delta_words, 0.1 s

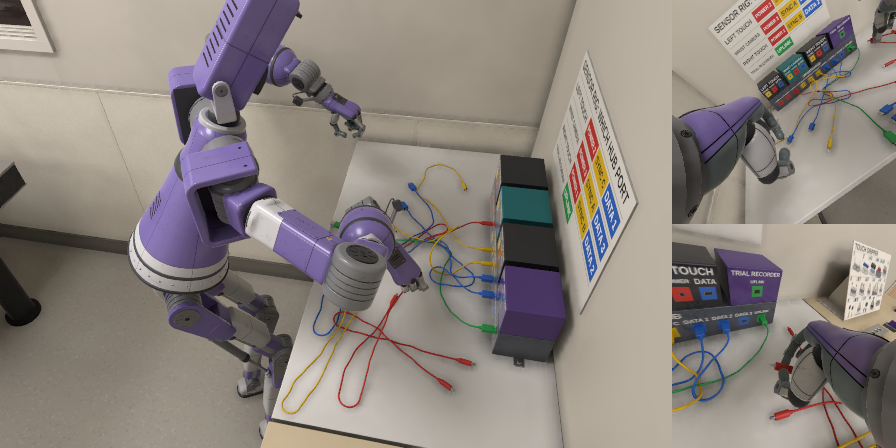R 161 952 781, 28 95 16, 49 0 -87, 1, tips 18 35 106, 21 56 107, 7 45 62, -10 44 55. L 20 852 1258, 17 98 -7, -92 19 33, 7, tips 17 -31 106, 18 -63 108, 6 -43 74, -10 -40 66. Base. Camera 1041, -2 69 72, 100 3 0

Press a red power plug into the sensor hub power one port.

R right 1 tipaway 0 close 1t501509495i500491494m500500500r500499500 L right 1 down 1 away 1t500500500i500500500m500500500r500500500 B509498524
